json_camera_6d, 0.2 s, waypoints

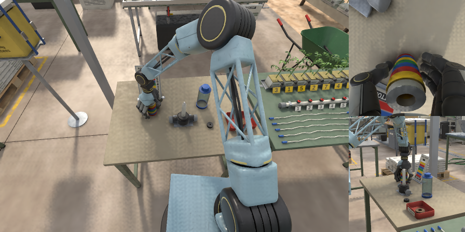R -147 -40 1002, -1 59 80, -77 50 -38, 72, tips 0 -49 176, 30 46 178, 0 47 178, -30 47 178. Camera 827, 0 -58 -82
{"arm": {"position": [-0.147, -0.040, 1.002], "rotation": [0.632, 0.628, -0.455, -0.775, 0.503, -0.383], "gripper": 0.072, "thumb": [0.000, -0.049, 0.176], "index": [0.030, 0.046, 0.178], "middle": [0.000, 0.047, 0.178], "ring": [-0.030, 0.047, 0.178]}}

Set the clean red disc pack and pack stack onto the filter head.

{"arm": {"position": [-0.147, -0.034, 1.009], "rotation": [0.632, 0.630, -0.451, -0.775, 0.503, -0.383], "gripper": 0.072, "thumb": [0.000, -0.049, 0.176], "index": [0.030, 0.047, 0.178], "middle": [0.000, 0.047, 0.178], "ring": [-0.030, 0.046, 0.178]}}
